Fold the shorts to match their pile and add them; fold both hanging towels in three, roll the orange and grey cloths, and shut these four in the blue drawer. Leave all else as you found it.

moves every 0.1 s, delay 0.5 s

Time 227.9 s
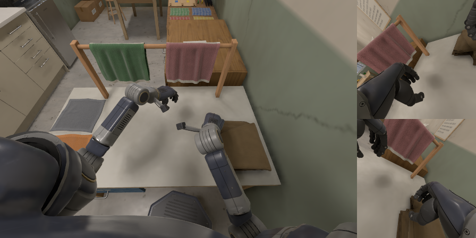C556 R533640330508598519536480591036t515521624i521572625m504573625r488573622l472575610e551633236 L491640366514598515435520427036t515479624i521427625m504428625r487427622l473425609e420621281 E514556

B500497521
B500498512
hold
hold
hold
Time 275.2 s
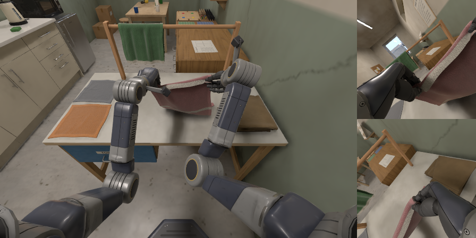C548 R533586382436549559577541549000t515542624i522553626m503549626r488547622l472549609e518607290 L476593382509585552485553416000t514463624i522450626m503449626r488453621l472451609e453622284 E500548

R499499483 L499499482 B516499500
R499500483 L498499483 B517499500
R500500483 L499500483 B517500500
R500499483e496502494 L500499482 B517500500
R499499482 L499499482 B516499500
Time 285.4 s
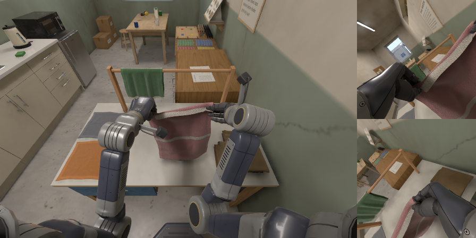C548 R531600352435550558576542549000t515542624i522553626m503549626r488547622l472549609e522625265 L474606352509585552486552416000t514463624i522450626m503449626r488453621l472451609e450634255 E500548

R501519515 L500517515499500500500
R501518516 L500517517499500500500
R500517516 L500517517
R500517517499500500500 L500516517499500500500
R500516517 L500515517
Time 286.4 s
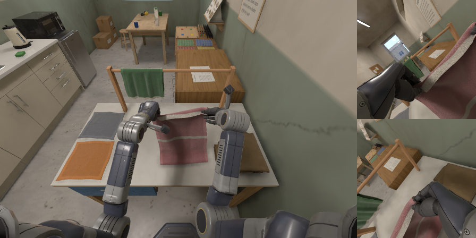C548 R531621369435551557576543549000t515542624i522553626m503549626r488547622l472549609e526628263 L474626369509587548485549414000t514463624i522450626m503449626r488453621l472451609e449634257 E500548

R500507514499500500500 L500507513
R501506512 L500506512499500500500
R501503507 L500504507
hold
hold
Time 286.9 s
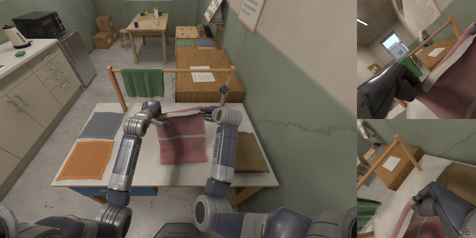C548 R531626378435551557576543548000t515542624i522553626m503549626r488547622l472549609e525626267 L474632378508588547485548413000t514463624i522450626m503449626r488453621l472451609e450633262 E500548

hold
hold
hold
hold
L500499499
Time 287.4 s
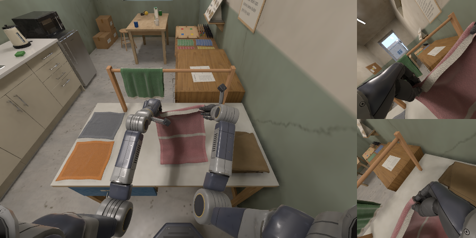C548 R531628381435551557576543548000t515542624i522553626m503549626r488547622l472549609e525624270 L474634381508588546485547413000t514463624i522450626m503449626r488453621l472451609e450632265 E500548

hold
hold
hold
hold
hold
hold
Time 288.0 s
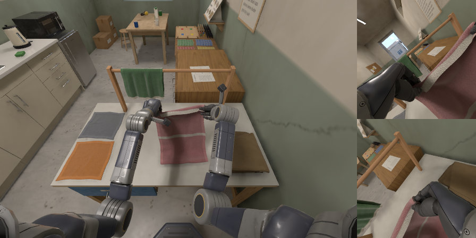C548 R531628381435551557576543548000t515542624i522553626m503549626r488547622l472549609e525624270 L474634381508588546485547413000t514463624i522450626m503449626r488453621l472451609e450632265 E500548

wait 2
B504500500
B513501500
B525502500
B536502500
B543502500
B545502500
B541503500
B534502500
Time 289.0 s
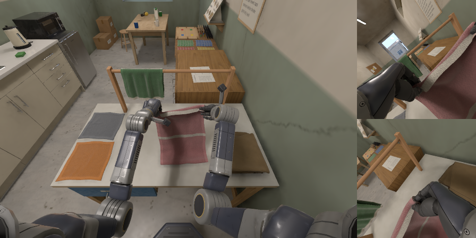C548 R531628382435551557576543548000t515542624i522553626m503549626r488547622l472549609e524624274 L474633382508588547485547413000t514463624i522450626m503449626r488453621l472451609e450632269 E500548

B523501500
B511501501
hold
hold
hold
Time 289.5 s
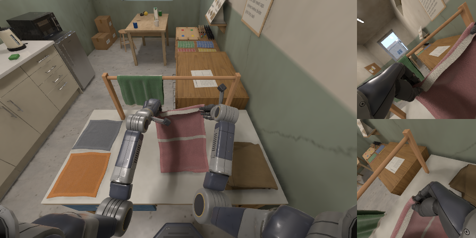C548 R531629380435552556576544548000t515542624i522553626m503549626r488547622l472549609e525624267 L474634380508589546485546413000t514463624i522450626m503449626r488453621l472451609e450632263 E500548

hold
hold
hold
hold
hold
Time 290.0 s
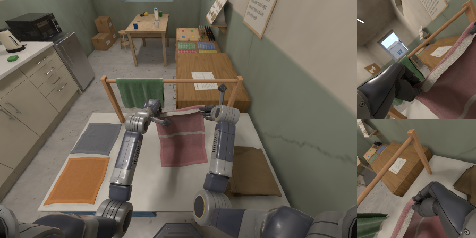C548 R531628381435551557576543548000t515542624i522553626m503549626r488547622l472549609e525624270 L474633381508588546485547413000t514463624i522450626m503449626r488453621l472451609e450632265 E500548

hold
hold
hold
hold
R500501500 L500501500
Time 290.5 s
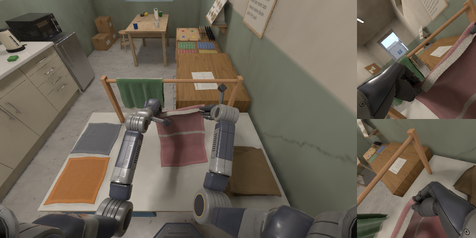C548 R531628381435551557576543548000t515542624i522553626m503549626r488547622l472549609e525624269 L474634381508588546485547413000t514463624i522450626m503449626r488453621l472451609e450632265 E500548

R500505499e500506501 L500505499e500506501
R501512498e500514501 L500512498e500514501
R501520498e500519501 L500520498e500520501
R500525499e500521499 L500525499e500521500
R500525499e501521499 L500525499e500521500
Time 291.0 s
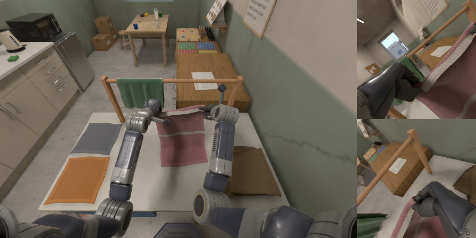C548 R531628381435551557576543548000t515542624i522553626m503549626r488547622l472549609e525624270 L474634381508588546485547413000t514463624i522450626m503449626r488453621l472451609e450632265 E500548

R500520499e500520501 L500520499e500520501
R500519498e500520501 L500519498e500520501
R500518498e499520502 L500518498e500520502
R501520499e499520502 L500520499e500521502
R501520499e499520502 L501520499e500521502
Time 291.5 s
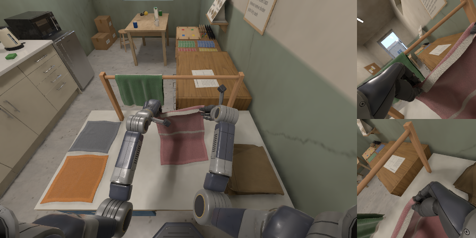C548 R531630382435551557576543548000t515542624i522553626m503549626r488547622l472549609e525626269 L474635382508588546485547413000t514463624i522450626m503449626r488453621l472451609e450633265 E500548

R500520499e500520502 L501520499e500520502
R500516499e499519503 L500516499e501519503
R500509499e498514504 L500509499e501515504
hold
hold
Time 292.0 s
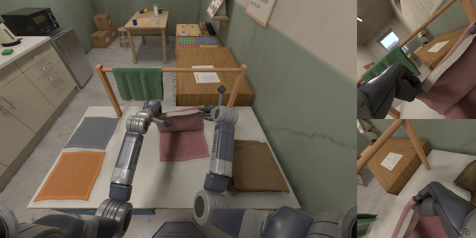C548 R531630382435551557576543548000t515542624i522553626m503549626r488547622l472549609e525626269 L474635382508588546485547413000t514463624i522450626m503449626r488453621l472451609e450633265 E500548

hold
hold
hold
hold
hold
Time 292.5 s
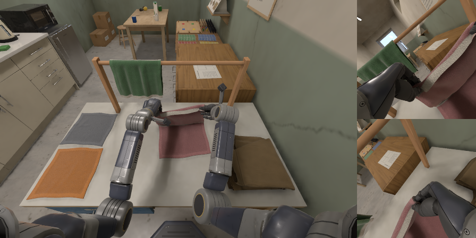C548 R531628382436551557576543548000t515542624i522553626m503549626r488547622l472549609e525624270 L474633381508588546485547413000t514463624i522450626m503449626r488453621l472451609e450632265 E500548

hold
R500503502499500500500 L499502502499500500500
R500507506 L499505506
R500509510498500500500 L499508509498499500500
R500511511497500500500 L500510511497499501500
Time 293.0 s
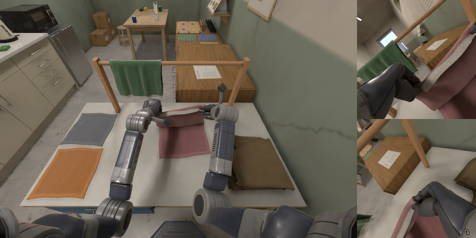C548 R531628382435551557576543548000t515542624i522553626m503549626r488547622l472549609e525624270 L474634381508588546485547413000t514463624i522450626m503449626r488453621l472451609e450632265 E500548

R500512512497500500500 L500510512497499501500
R500513513497500500500 L499510512
R500514513497500500500 L499510512498499500500
R500513513497500500500 L499511512497499500500
R500513513497500500500 L499511513497499501500
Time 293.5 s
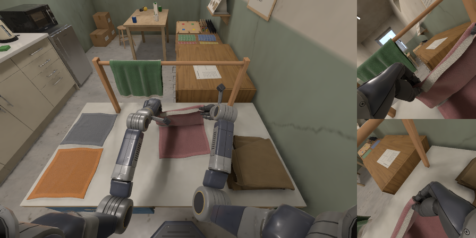C548 R531631385435553555576545547000t515542624i522553626m503549626r488547622l472549609e524622273 L474637385508590544485544412000t514463624i522450626m503449626r488453621l472451609e451630269 E500548

R500513513497501500500 L499511512497499501500
R500513512497501499500 L500510511497500500500
R499511511498500499500 L500509511497500500500
R500509510498500500500 L499507509498499501500
R500507507 L499506507499499501500
